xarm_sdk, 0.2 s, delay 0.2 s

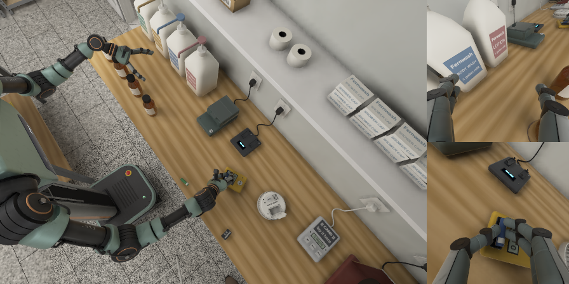R 626 -423 42, 69 18 -70, 58 -71 40, 5, tips 0 -4 142, 12 18 147, -12 19 146. L 633 258 158, 63 -57 -53, -75 -63 -21, 126, tips 0 75 145, 12 -74 147, -12 -74 147. Camera 418 -502 1054, 25 23 -94, 79 -61 6
right.set_servo_cartesian([625.6, -423.1, 42.4, 150.3, -36.4, 58.2])
right.set_gripper_position(34)
right.move_thumb(0.0, -3.9, 142.1)
right.move_index(11.5, 17.7, 146.6)
right.move_middle(-11.5, 18.6, 146.4)
left.set_servo_cartesian([632.9, 258.5, 158.2, -158.8, -55.0, -67.6])
left.set_gripper_position(850)
left.move_thumb(0.0, 75.2, 145.4)
left.move_index(11.5, -74.1, 146.5)
left.move_middle(-11.5, -74.1, 146.5)

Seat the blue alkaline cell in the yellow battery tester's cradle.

right.set_servo_cartesian([625.5, -423.3, 42.0, 150.5, -36.3, 58.0])
right.set_gripper_position(0)
right.move_thumb(0.0, 1.2, 139.4)
right.move_index(11.5, 16.7, 146.6)
right.move_middle(-11.5, 8.7, 143.2)
left.set_servo_cartesian([633.2, 258.5, 157.8, -158.7, -55.1, -67.6])
